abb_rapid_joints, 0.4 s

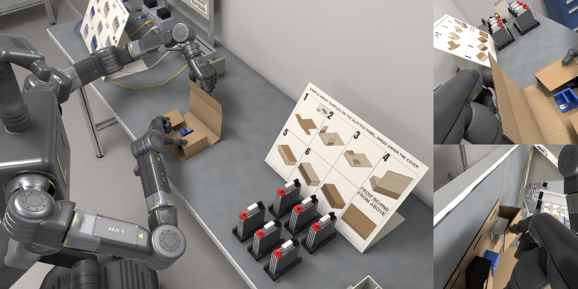R joints 65 15 -78 114 33 -48 -33, 409 168 45, 76 34 -55, -42 91 -2, 69, tips 9 -8 122, 14 107 123, 6 44 74, -10 40 66, -22 39 59. L joints 66 52 -41 80 107 -81 -43, 527 266 110, -1 -25 -97, -41 88 -23, 68, tips 15 12 123, 16 -98 125, 6 -43 74, -10 -40 66, -21 -40 59. Torso joints 272. Base. Camera 324 -851 1055, 15 67 -72, 97 -23 0
T_ROB_R: MoveAbsJ [65.0,14.8,-78.4,114.2,33.0,-48.3,-33.2], vmax, fine, tool0;
T_ROB_R: g_MoveTo 68.8;
T_ROB_R: Set_thumb [9.1,-8.2,122.1];
T_ROB_R: Set_index [14.1,107.4,122.8];
T_ROB_R: Set_middle [6.4,43.6,74.0];
T_ROB_R: Set_ring [-9.9,40.2,65.9];
T_ROB_R: Set_little [-21.6,38.9,59.5];
T_ROB_L: MoveAbsJ [66.0,51.9,-40.7,80.0,107.4,-80.8,-42.5], vmax, fine, tool0;
T_ROB_L: g_MoveTo 67.8;
T_ROB_L: Set_thumb [15.1,11.9,123.1];
T_ROB_L: Set_index [15.6,-98.4,125.2];
T_ROB_L: Set_middle [6.4,-43.4,74.2];
T_ROB_L: Set_ring [-9.7,-40.4,66.1];
T_ROB_L: Set_little [-20.9,-39.6,59.1];
Set_torso [272.0];
Set_base [0.0,0.0,0.0];

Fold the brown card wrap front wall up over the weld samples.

T_ROB_R: MoveAbsJ [64.7,15.0,-78.7,113.8,33.3,-47.9,-33.3], vmax, fine, tool0;
T_ROB_R: g_MoveTo 70.6;
T_ROB_R: Set_thumb [19.7,-8.1,123.0];
T_ROB_R: Set_index [19.1,111.4,121.8];
T_ROB_R: Set_middle [6.4,43.7,74.1];
T_ROB_R: Set_ring [-9.9,40.2,66.1];
T_ROB_R: Set_little [-21.4,39.0,59.2];
T_ROB_L: MoveAbsJ [66.1,51.8,-40.7,79.9,107.4,-80.8,-42.5], vmax, fine, tool0;
T_ROB_L: g_MoveTo 67.6;
T_ROB_L: Set_thumb [15.1,12.9,123.1];
T_ROB_L: Set_index [15.6,-95.9,126.2];
T_ROB_L: Set_middle [6.4,-43.4,73.9];
T_ROB_L: Set_ring [-9.7,-40.4,65.9];
T_ROB_L: Set_little [-20.7,-39.6,59.1];
Set_base [0.0,0.1,0.0];
